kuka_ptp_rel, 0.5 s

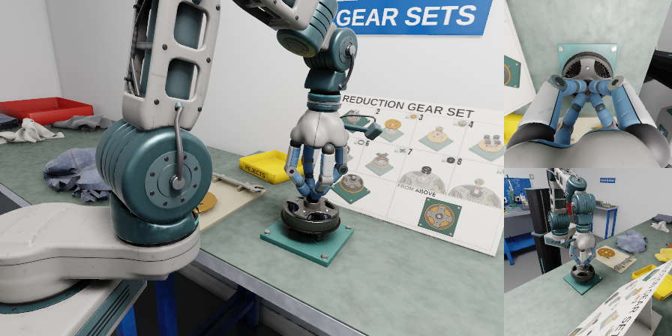R joints 78 -39 6 115 0 60 -150, 347 -368 113, 0 0 -100, -35 94 0, 14, tips 0 -17 157, 15 0 157, 0 16 157, -16 0 157. Torso joints 578. Base. Camera -241 -349 371, 92 17 -36, 20 -98 4

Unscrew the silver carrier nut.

PTP_REL {A1 0.02, A2 -0.02, A3 0.01, A4 -0.05, A5 0.00, A6 0.08, A7 -0.69}
GRIP(18.7)
SET_thumb({thumb_x 0.0, thumb_y -12.5, thumb_z 4.7})
SET_index({index_x 18.4, index_y 0.0, index_z 8.1})
SET_middle({middle_x 0.0, middle_y 19.3, middle_z 8.9})
SET_ring({ring_x -17.2, ring_y 0.0, ring_z 7.7})
